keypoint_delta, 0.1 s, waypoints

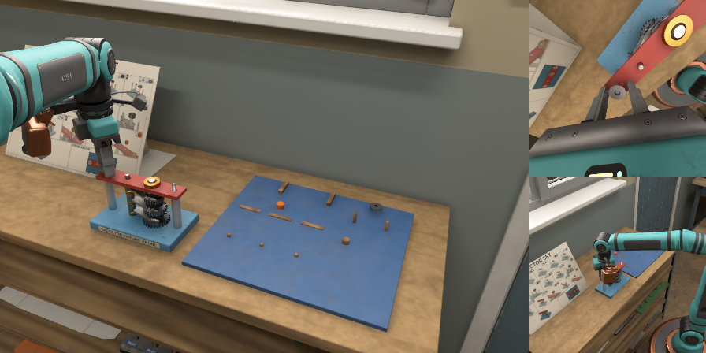R -319 490 827, 0 100 1, 55 0 -83, 35. Base. Camera 619, 1 52 85, 100 -3 0

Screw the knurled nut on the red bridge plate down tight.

R500500501478500470522500528 B501500500
